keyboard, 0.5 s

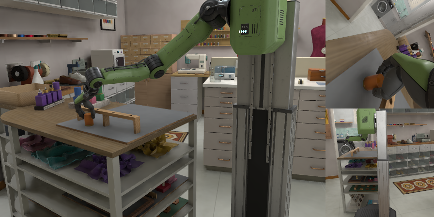R -346 324 1224, 17 92 35, -90 1 43, 33, tips 15 23 124, 24 72 125, 6 71 125, -10 41 58. Base. Camera 1260, 0 24 97, 100 2 0

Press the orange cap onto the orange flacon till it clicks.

> a13 r49 s24 k1 q1 l1 x15 thumb 0 -1 0 middle 0 1 0 ring 0 2 -2
